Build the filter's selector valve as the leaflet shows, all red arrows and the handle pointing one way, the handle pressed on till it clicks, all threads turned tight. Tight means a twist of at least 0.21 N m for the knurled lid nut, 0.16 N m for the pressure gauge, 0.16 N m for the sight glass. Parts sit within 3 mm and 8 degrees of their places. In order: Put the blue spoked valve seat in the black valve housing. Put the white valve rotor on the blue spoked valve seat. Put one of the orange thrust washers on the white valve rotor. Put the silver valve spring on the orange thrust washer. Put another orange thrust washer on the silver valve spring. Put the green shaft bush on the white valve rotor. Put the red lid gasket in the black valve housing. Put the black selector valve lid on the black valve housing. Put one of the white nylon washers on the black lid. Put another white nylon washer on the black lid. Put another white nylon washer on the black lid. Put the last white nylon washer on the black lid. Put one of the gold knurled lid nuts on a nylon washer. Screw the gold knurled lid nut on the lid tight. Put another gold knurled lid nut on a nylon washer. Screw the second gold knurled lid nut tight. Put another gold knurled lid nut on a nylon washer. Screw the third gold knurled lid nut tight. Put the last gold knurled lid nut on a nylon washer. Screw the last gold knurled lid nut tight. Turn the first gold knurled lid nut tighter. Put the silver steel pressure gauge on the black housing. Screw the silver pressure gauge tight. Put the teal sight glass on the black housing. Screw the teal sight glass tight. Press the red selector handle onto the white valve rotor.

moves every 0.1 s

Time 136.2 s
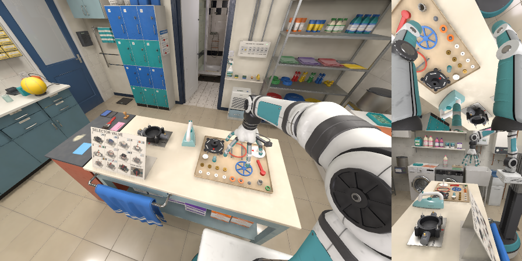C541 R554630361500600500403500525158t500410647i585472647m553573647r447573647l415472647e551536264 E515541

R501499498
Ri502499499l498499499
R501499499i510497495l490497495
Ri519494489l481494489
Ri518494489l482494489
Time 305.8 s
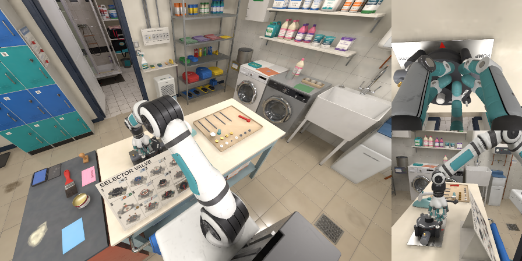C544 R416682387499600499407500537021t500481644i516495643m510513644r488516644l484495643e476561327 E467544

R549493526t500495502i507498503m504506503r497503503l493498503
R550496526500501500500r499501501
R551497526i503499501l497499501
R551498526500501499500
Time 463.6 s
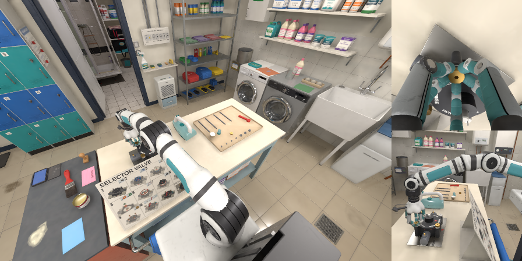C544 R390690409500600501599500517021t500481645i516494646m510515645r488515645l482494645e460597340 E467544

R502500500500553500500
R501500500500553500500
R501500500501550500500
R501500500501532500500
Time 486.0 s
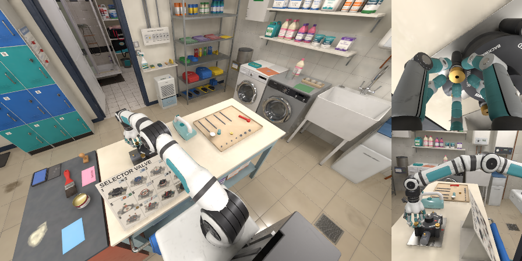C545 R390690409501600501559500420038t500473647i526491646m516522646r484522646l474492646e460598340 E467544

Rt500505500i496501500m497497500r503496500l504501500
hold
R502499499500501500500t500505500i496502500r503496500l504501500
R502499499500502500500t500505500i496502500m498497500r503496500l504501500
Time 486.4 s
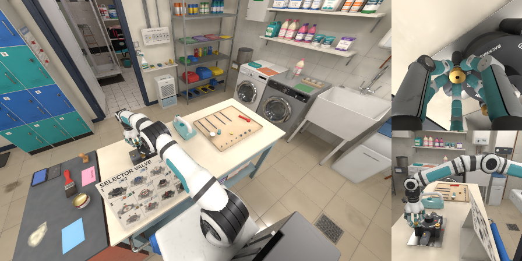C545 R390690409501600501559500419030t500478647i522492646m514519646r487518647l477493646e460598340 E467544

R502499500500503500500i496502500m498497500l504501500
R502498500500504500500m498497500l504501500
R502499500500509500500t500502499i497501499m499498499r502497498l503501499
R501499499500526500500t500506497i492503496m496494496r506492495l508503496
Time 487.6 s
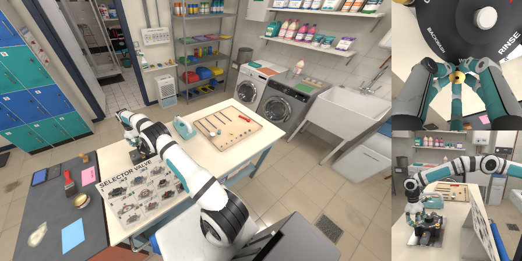C545 R390690408501600499420501440021t500483645i518494645m512515645r489515646l482494645e460599340 E467544

R502498499500552500500i481508488
R502498499500552500500l519504489
R501498499500553501500
R501498499500553501500
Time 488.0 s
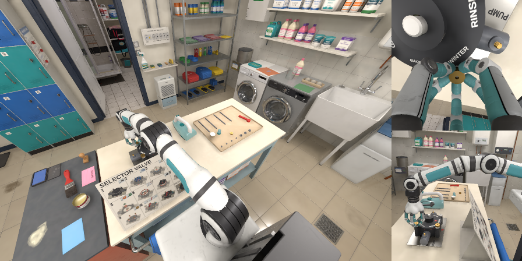C545 R390690408500600499401500514020t500482645i518494645m511515645r488515646l482494645e460599340 E467544

R501498499500553500500i482507489m489487491r513485489
R501498499500553500500
R501498499500552500500l518503490
R501498499500552500500
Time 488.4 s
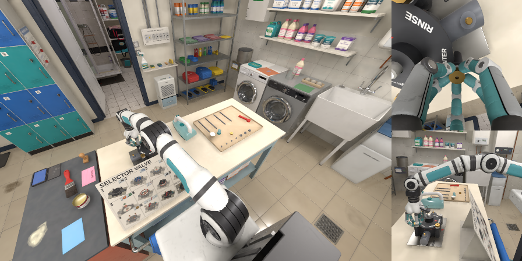C545 R390690408500600499440500580021t500483645i518494645m511515645r489515646l482494645e460598340 E467544

R501498499500553500500
R501498499500553501500
R501498499500553501500
R501498499500553500500
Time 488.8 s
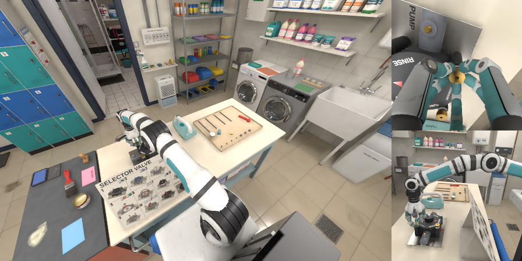C545 R390690408499600500504501600021t500483645i518494645m511515645r489515646l482494645e460597340 E467544

R501498500500552500500t500512493i483507489m489488491r512485489
R501498500501552500500
R501498500501553500500
R501498500500553501500
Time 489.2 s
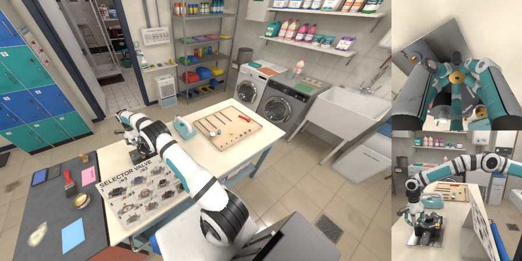C545 R390690408500600501579500561021t500483645i518494645m511516645r488515646l482494645e460597340 E467544

R501498500500553501500
R501498500500553500500
R501498500500552500500
R501498500500552500500m490487491r514485489
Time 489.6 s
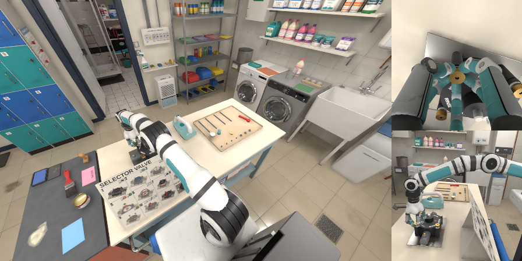C545 R390690408500600501599500487021t500483645i518494645m511516645r488515646l482494645e460598340 E467544

R502498500501549500500
R502498500501531500500
R501498499500512500500
Rt500510495i485505492m491490493r511488491l515502492
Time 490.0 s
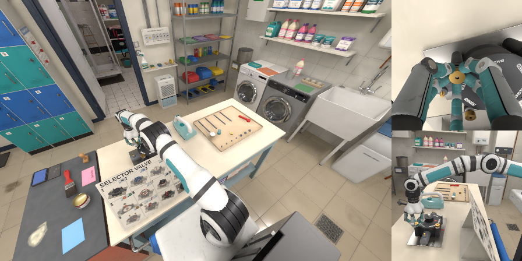C545 R390690409501600501582500443021t500483645i518494645m511515645r489515646l482494645e460599340 E467544

Rt500508496i488504493m492493495r509490493l512501494
hold
R502498500t500504498i494503497m496496498r505495497l506501497
Rt500501500i499500500m500499500r500499500l500501500
R502498500500499501500t500499500i501500500m500500499r500501500l499500500
hold
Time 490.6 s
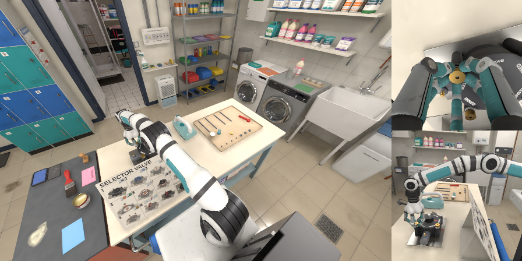C545 R390690409500600501583500444024t500481646i520494646m512517646r488517647l480494646e460598340 E467544

R502499499500499500500t500499499m500500499r500500499l500499499
R501499499500498500500t500499499i501500499m501501499r500501499l500499499
R501499499500496500500t500495499i505499499m503504500r497504499l496498499
R502499499500495500500t500493501i507498500m504506501r496506500l494498501
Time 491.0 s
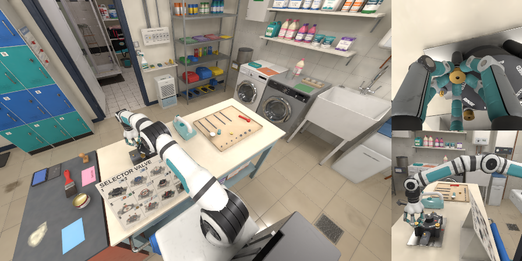C545 R390690409500600501584500446027t500480645i521494645m513518645r487518646l480493645e460598340 E467544

R502499499500484500500i506498501r497505500
R502498500500465500500t500496501i503499501m502503501r498502501
R502498500500453500500m500500501
R502499499500449500500i500500501
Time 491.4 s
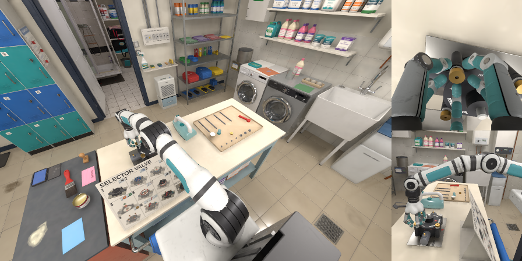C545 R390690409500600501599500488039t500473646i526492646m517523646r484522646l475492646e460598340 E467544

R501499499500448501500
R501499499500448501500
R502499499500449500500
R502499499500449500500
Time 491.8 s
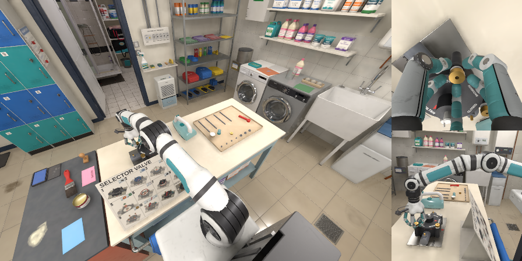C545 R390690408499600501574500568038t500473646i527492647m516522647r484522647l475492646e460597340 E467544

R502499499500448500500
R502499500500448500500
R502499500500448500500
R502499500500448500500
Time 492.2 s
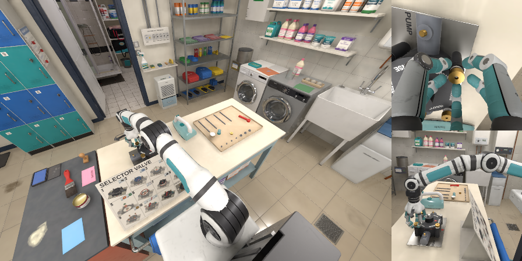C545 R390690408499600500505500600038t500473646i526492647m516522647r484522647l475492646e460597340 E467544

R502498499500449500500
R502498499500449500500
R502498500500448500500
R502499500500448500500
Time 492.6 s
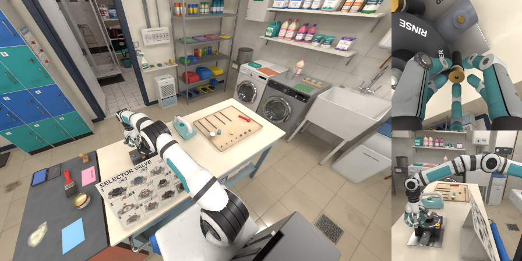C545 R390690408499600499434500575038t500473646i526492647m516522647r484522647l475492646e460598340 E467544

R502499500500448500500
R502499500500449500500
R502499500500449500500
R502499499500448500500
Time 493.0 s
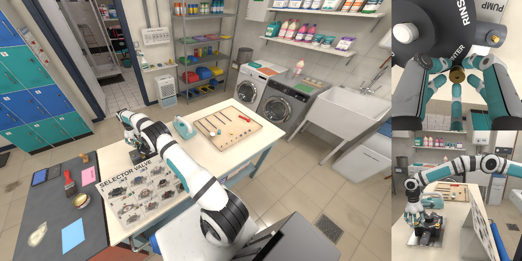C545 R390690409500600499400500509038t500473646i526492647m516522647r484522647l475492646e460599340 E467544

R501498499500448500500
R501498500500448500500
R501499500500448500500
R502499500500449500500
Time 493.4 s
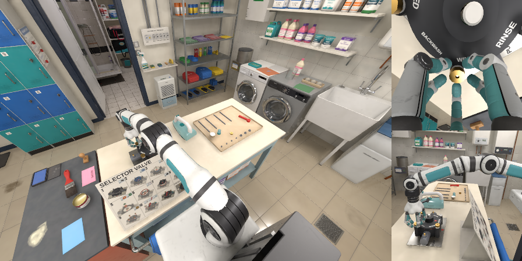C545 R390690409501600499417500444038t500473646i526492647m516522647r484522647l475492646e460600340 E467544

R502499499500460500500
R502499499500480500500
hold
hold
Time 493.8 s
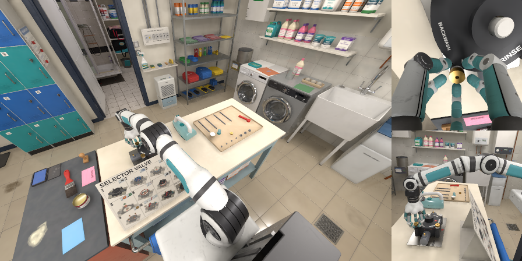C545 R390690409501600499442500418038t500473646i526492647m516522647r484522647l475492646e460600340 E467544

Rt500501500i498500500m499499500r501499500l501500500
Rt500504500i495501500m497496500r503496500l504501500
R501499500500501500500i495501500
Rt500504501i494502500m497496500r503496500
R502499499500502500500t500504501i495502500m497496500r503496500l504502501
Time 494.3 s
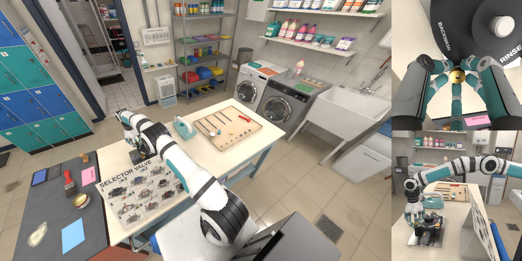C545 R390690409501600499442500419030t500477646i522493647m513518647r486519647l478492646e460600340 E467544

R502498499500503500500t500504500l504502500
R502498499500504500500t500502499i496501498m498497499r502497499l502501499
R501499500500509501500t500506496i489504493m493491494r506492494l509503494
R501499500501526501500t500506496i488504493r507491494l509503494
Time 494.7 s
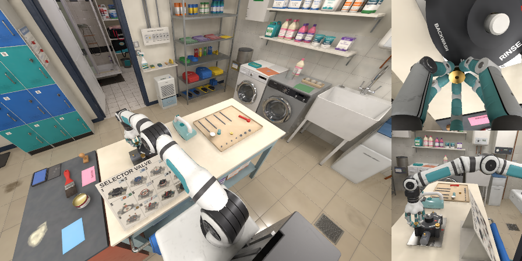C545 R390690409501600499435500424023t500480646i519493647m512516647r488516646l481494646e460600340 E467544

R502498500501544500500t500505497i490504494r505493495l508502495
R502497500500553500500t500507496i486505492m491489492r507489493l512503494
R502497500500554500500t500513493i479507487m486483487r512483488l519506489
R502497499500554500500t500516490i475509483m484480483r514480484l523507485
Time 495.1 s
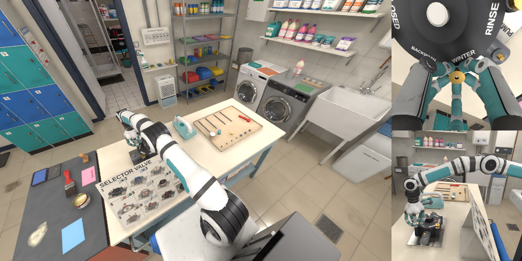C545 R390691409501600499401501485021t500482645i518494646m512515646r489515645l482494645e460600340 E467544

R502497499500554501500t500516490i474509482r515480484l523507484
R502496499500555501500i475509483
R501496499500555500500i475508483m484481484
R501496499500553500500i474508482m483480482r515479483l524506484
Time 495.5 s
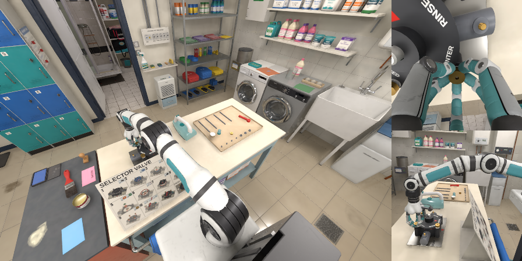C545 R390691408500600499421500561020t500482645i517494646m512514645r489515645l482495645e460598340 E467544

R501496499500552500500t500517490i474509481m482480482
R501496499500552500500
R501496499501550500500
R501496499501534500500
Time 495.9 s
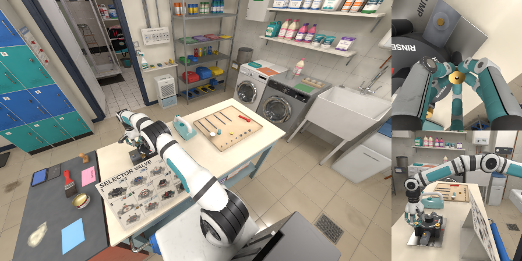C545 R390691408499600500485500599020t500482645i517493645m513513645r490515645l482495645e460597340 E467544

R501496499500515501500
Ri475511482m479482482r512477483l524505484
hold
R501496500500501500500
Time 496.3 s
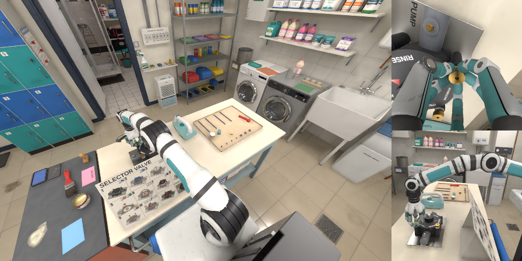C545 R390691408499600500498500600020t500482645i516492645m513513645r491516645l482495644e461597340 E467544

R501496500500515500500t500516490i476512482m478483482
R501496499500534500500
R501496499500544500500
R501496500500545500500i476513482m478483482r511476483l524505485
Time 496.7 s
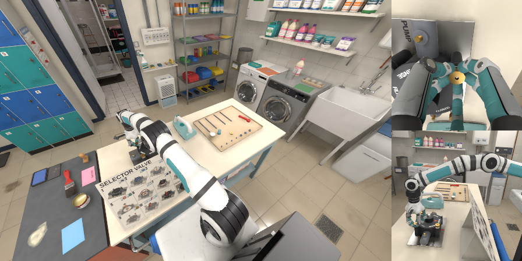C545 R390691408499600500537500593020t500482645i516493645m513513645r491516645l483495644e460597340 E467544

R501496500501532501500
R501496500501514501500
Rt500517490m477484482r511475482
hold
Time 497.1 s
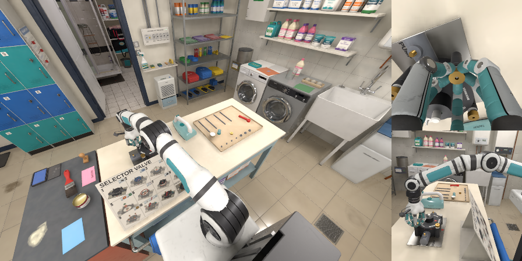C545 R390691408499600501561500579020t500482645i516493645m513513645r491516645l483494644e460597340 E467544

R501496500500501500500
R501496500500508500500i477513483m476484482r510474482
R501496500500516500500
R501496500500514500500
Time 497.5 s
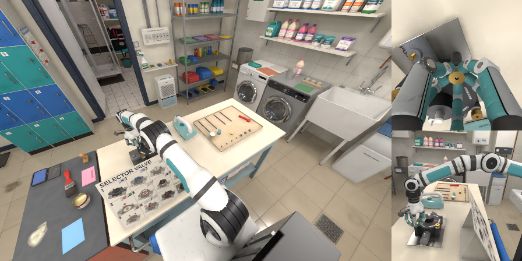C545 R390691408500600500569500572021t500482645i516493645m513513645r491516645l483494644e460597340 E467544

Rt501516490i478514484m476485482r509474483l524504485
hold
Ri480513485
R502496499
Rt501516491m476486483r508473483
Rt500510495i488507492m488489491r506483490l515503492
Rt500502499i498501499m497498499r501497499l503501499
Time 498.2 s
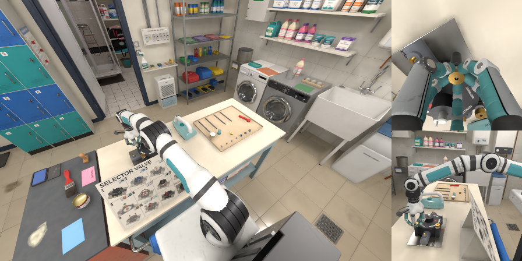C545 R390691408500600500573500569021t500482645i515494645m513513645r490517646l482494645e460598339 E467544

Rt500499500i501500500m500501500r500501500l499500500
Rr499500500
Rt500499499i500500499m499501499r499500499l500499499
Ri501500499m500501499l500500499
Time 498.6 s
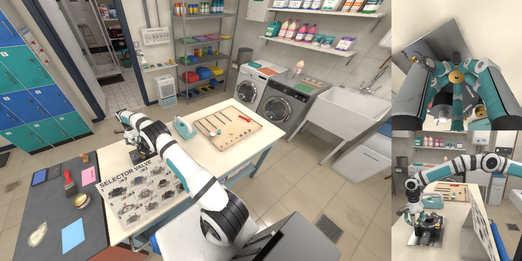C545 R390690408500600501573500568025t500480645i517493645m514515646r489519647l480494646e460597340 E467544

Rt500496499i503499499m502503499r498502499l497499499
Rt500496500i504499500m502504500r497503500l496499500
Rt500497500m502503500
Rt500498501i505499501m501504501r497502501
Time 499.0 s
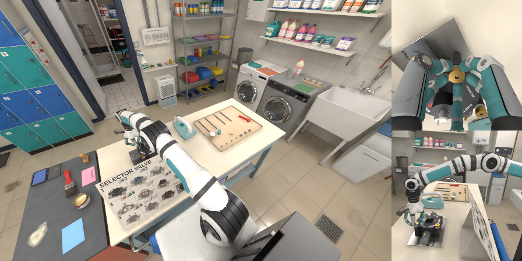C545 R390690408500600501573500568033t500476645i521492645m516518646r486521646l477492645e460597340 E467544

Rt500498501i504499501l498499501
Rt500497502i504499502m500503501
Ri503500501r499501500l498499501
Ri502500501
hold
Rt500503500i497501500m498498500r501497500l501501500
Rt500505500i495502500m497497500r502496500l503501500
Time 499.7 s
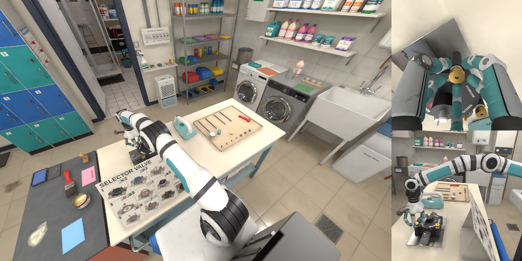C545 R390690408500600501573500568037t500473647i525492647m516521646r485522646l475492646e460597340 E467544

Rt500505500m497496500
R502499500500501501500t500505500i495502500m497496500r503496500l504501500
Rt500504500i496501500m497496500r503496500l504501500
R502499499500502500500
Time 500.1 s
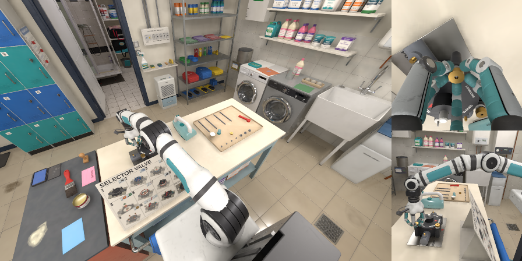C545 R390690409499600501574500567026t500479647i520494647m513517647r487518647l479493646e460597340 E467544

R501499499500503500500t500501500r500499500l504501501
R501499499500505500500t500506497i493502496m495494496r504494496l506502497
R502499499500511500500t500511494i485505491m490487491r509487491l513504492
R501499499500524500500t500512493i485505491m490486490r510486490l514505491
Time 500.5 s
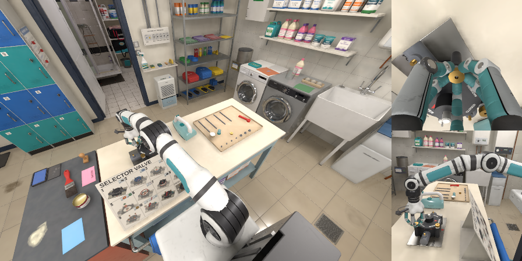C545 R390690408499600501578500563024t500481647i517494646m512516647r489517646l481494646e460597340 E467544

R501498499500535500500t500510495i487505493m490488492r507487492l512504493
R501498499500539500500t500511494i486508491m488488491r507484491l514502492
R501498499500533500500t500512494i485511490m485488490r505480490l517500491
R502497499500518501500i487514491m484491491r503479490l518496491
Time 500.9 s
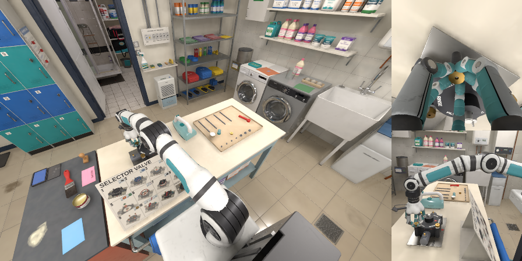C545 R390691408500600501599500514021t500483645i514489645m515511645r494519645l481500645e460598340 E467544

R502497499501506501500t500511494i488516491m482493491r501478490l518493492
Ri489517491m480494490l517490492
R501497500500501500500t500510494i490518491m480495491r503481491l517489492
Ri491519491m480496491r503482491l517488492
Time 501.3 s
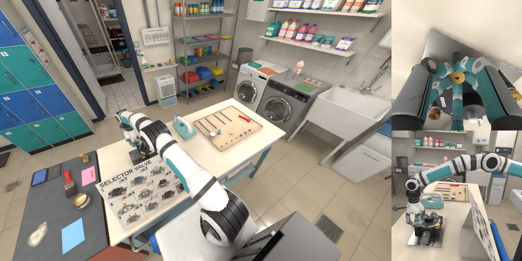C545 R390690408500600501600500510021t500483645i514489645m515511645r490516645l481500645e460597339 E467544

hold
R502498499t500506497i492508495m491494495r504490495l509499496
Rt500501500i498497499m499498499r502497498l498508500
Rt500499501i498491501m502499500r501500500l496509502
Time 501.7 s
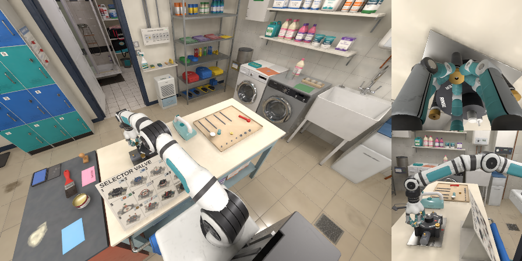C545 R390690408500600501600500509022t500482645i517497645m514512646r489518646l485487644e460597339 E467544

Rt500499500i499492500m501500500r500500499l496507501
R502499499t500499499i499497499l498503500
Rt500499499i499498499m500501499r500500499l498503499
Rt500496499i503498499m502503499r498503499l495502499
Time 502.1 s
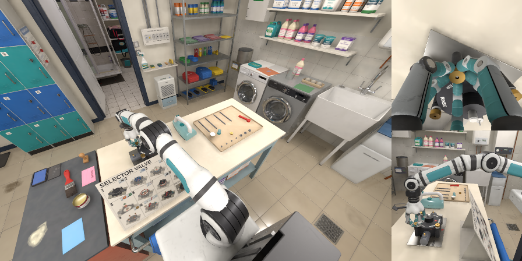C545 R390690408500600501600500509025t500481645i517490645m516513646r489519646l481493645e460597339 E467544

Rt500493500i508498500m502508500r495505500l491502500
Rt500493501i509500501m501509501r495504501l491499501
Ri507502501m499507501r497502501l495497502
Rt500498501i503503501r499500501l500497502
